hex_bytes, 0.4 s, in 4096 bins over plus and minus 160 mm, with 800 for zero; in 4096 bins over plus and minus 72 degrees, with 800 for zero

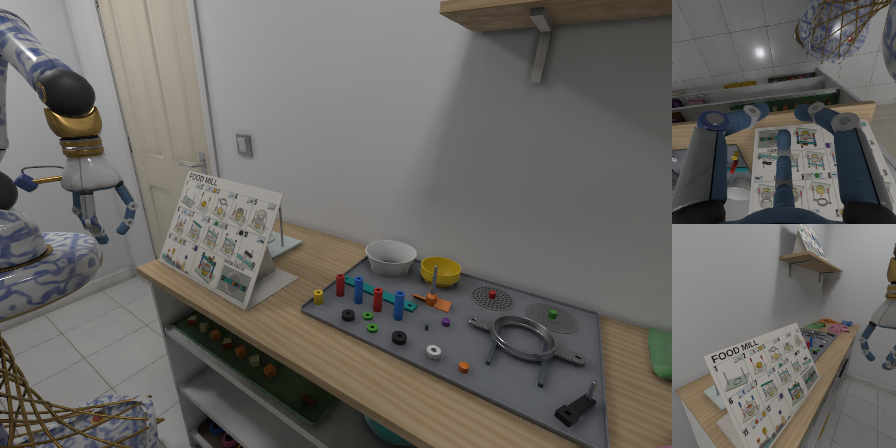R -446 257 583, 1 100 -1, -29 1 96, 32, tips 0 -28 146, 19 11 146, -19 11 146. Base. Camera 504, 0 38 92, 100 0 0

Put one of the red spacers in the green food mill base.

800800800800800800BF380080880083D8218147C382181493C3F1898
